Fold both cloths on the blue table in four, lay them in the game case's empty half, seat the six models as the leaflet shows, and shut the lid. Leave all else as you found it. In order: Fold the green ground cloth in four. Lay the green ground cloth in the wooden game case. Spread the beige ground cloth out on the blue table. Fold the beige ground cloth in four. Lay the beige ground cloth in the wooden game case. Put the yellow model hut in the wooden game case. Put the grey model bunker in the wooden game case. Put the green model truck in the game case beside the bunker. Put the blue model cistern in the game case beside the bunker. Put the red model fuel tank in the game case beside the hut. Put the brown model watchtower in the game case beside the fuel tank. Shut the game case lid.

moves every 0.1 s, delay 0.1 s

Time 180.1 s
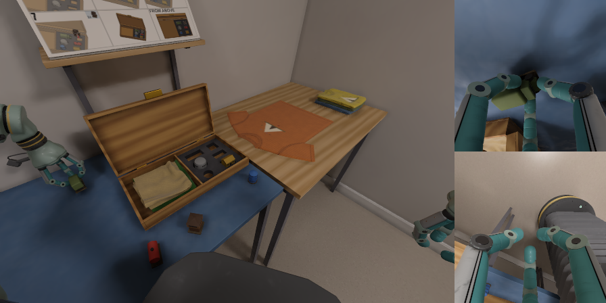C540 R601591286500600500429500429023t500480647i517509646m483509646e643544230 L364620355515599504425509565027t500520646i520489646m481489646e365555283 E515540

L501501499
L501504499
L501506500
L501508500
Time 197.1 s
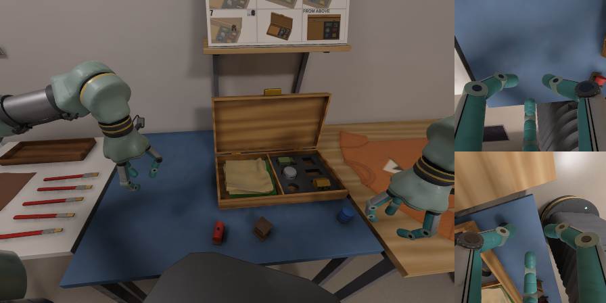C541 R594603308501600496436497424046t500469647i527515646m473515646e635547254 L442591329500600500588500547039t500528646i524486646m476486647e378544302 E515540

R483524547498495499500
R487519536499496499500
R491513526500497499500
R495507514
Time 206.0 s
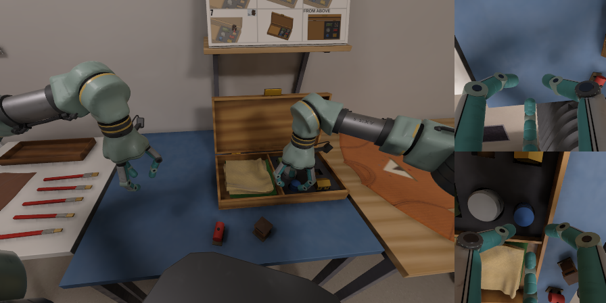C541 R549612342503600497474498403048t500468647i528516647m472516647e598550295 L442591329500600500588500547039t500528646i524486646m476486647e378544302 E515540

R439499458500463504500
R437500456500462504500
R436501456500462504500
R436501456500462504500
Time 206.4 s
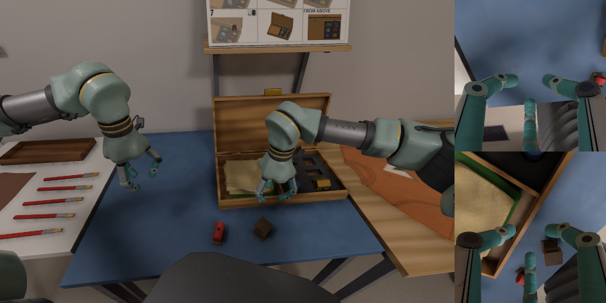C541 R529611330500600498514498401048t500468647i528516647m472516647e593549298 L442591329500600500588500547039t500528646i524486646m476486647e378544302 E515540

R436501456500462504500
R437501457500462505500
R440501459500463504500e457506513
R446500463500467504500
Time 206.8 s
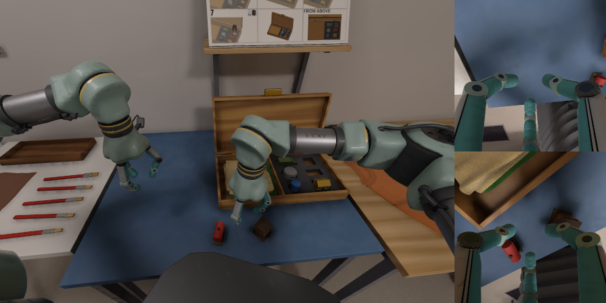C541 R509612316497600497553499415048t500468647i528516647m472516647e581549302 L442591329500600500588500547039t500528646i524486646m476486647e378544302 E515540

R457500470500474503500
R469499478500481503500
R482499486500489502500
hold
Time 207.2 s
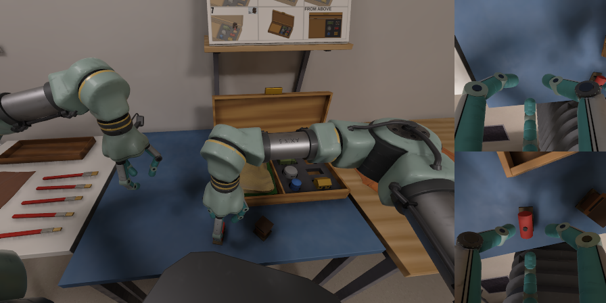C541 R495611308495600496575501434048t500468647i528516647m472516647e569549305 L442590329500600500588500547039t500528646i524486646m476486647e379543302 E515540

hold
hold
hold
R500501499
R500505499
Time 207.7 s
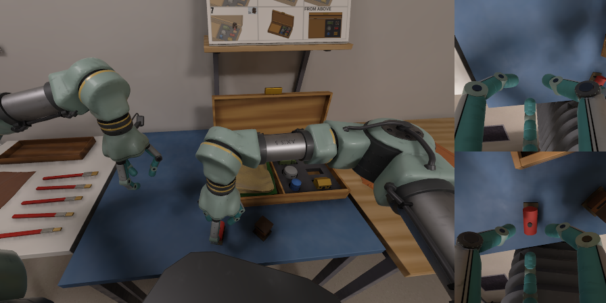C541 R494611307494600496577502436048t500468647i528516647m472516647e567550306 L442590329500600500588500547039t500528646i524486646m476486647e379543302 E515540

R500511498
R499516498
R499520498
R500521498t500504500i496498500m504498500
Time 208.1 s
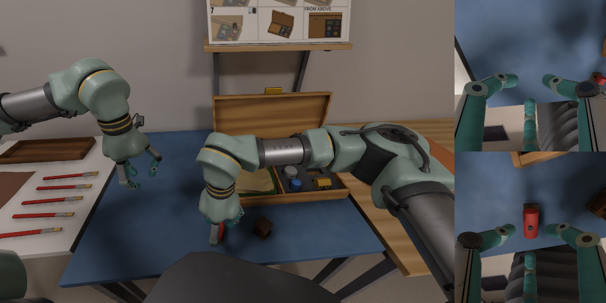C541 R493615306494600496577502436048t500468647i528516647m472516647e567552306 L442590329500600500588500547039t500528646i524486646m476486647e379543302 E515540

R500518499t500512500i490494500m510494500
R501513499t500512500i490494500m510494500
Rt500512500i489494500m511494500
Rt500502499i497499499m503498499
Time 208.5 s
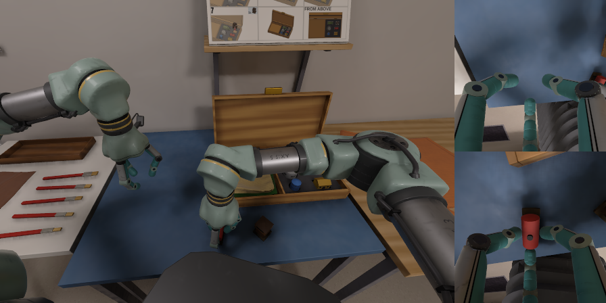C541 R493621306494600496577502436028t500479647i519511647m480511647e567556306 L442590329500600500588500547039t500528646i524486646m476486647e379543302 E515540

Rt500504498i494497497m506496497
Rt500507496i491494494m510494494
Rt500509496i490494495m511494495
hold
Rt500508497i491494496
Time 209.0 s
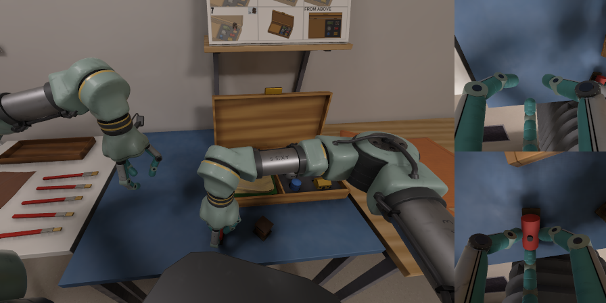C541 R493621306494600496577502436025t500480646i518510646m482510646e567556306 L442590329500600500588500547039t500528646i524486646m476486647e379543302 E515540

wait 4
R501495499
R501489499
R504478501500502500500
R509467504500505500500
R518458511500511500500
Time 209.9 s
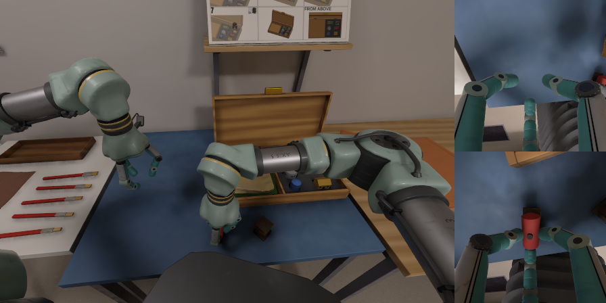C541 R494619307494600496577502436024t500481646i518510646m483510646e567554306 L442590329500600500588500547039t500528646i524486646m476486647e379543302 E515540

R527454517500516500500
R539460524500520500500
R547468530500523500500
R555480535500525500500i490493495m507496496
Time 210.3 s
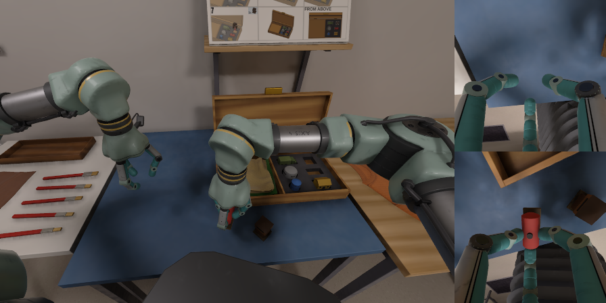C541 R501606312494600497566502425023t500481646i518510646m483510646e574546304 L442590329500600500588500547039t500528646i524486646m476486647e379543302 E515540

R559488539500526500500
R562495540500526500500
R563497541500526500500
R564498541500526499500
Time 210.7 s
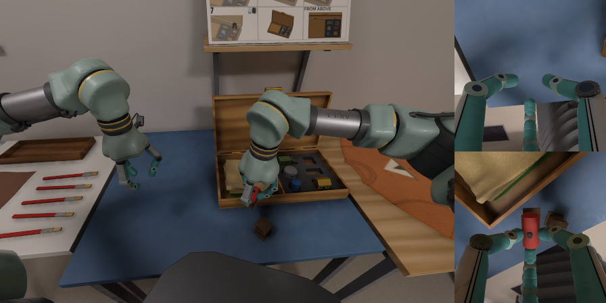C541 R518601324493600498543502410023t500481646i518510646m484509645e588543299 L442590329500600500588500547039t500528646i524486646m476486647e379543302 E515540

R564499541501526499500
R564499541501526499500e523505488
R564499541501526500500
R564499541500526500500
